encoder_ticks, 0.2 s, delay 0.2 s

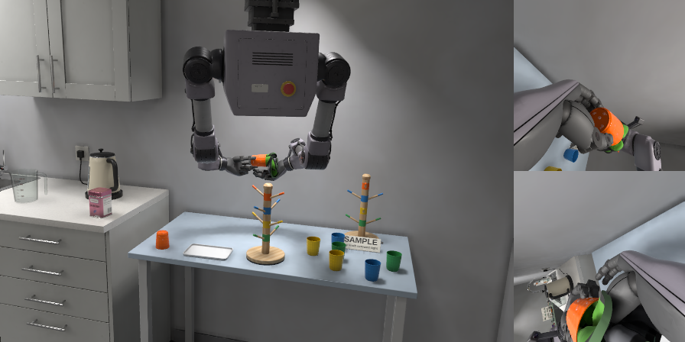R joints 16 -2 77 61 -67 61, 558 -38 1120, 3 100 9, 63 5 -78, 55, tips 15 12 124, 24 82 125, 5 82 125, -11 40 66, -27 38 60. L joints 23 -4 64 79 -73 32, 539 -24 1153, -28 -94 22, -78 35 51, 42, tips 16 -18 125, 23 -75 125, 5 -75 125, -12 -43 56, -28 -40 51. Torso joints 746. Base. Camera -1498 201 1568, 97 -11 -22, -11 -99 3
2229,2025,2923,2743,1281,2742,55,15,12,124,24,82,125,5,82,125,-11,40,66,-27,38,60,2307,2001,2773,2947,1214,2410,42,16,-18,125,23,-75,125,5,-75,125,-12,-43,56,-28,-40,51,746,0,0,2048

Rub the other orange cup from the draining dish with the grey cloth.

2201,2009,2979,2708,1113,3269,40,13,17,124,24,82,125,5,83,125,-11,40,66,-27,38,59,2319,2011,2702,3086,1242,2157,27,19,-50,115,22,-57,122,5,-58,120,-12,-43,56,-28,-40,51,746,0,0,2048
